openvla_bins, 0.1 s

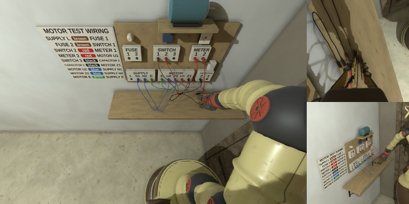R 350 22 870, 2 13 99, -32 94 -12, 11. Base. Camera 743, 0 -59 -81

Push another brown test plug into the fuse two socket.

128 128 128 128 128 128 1 128 128 128
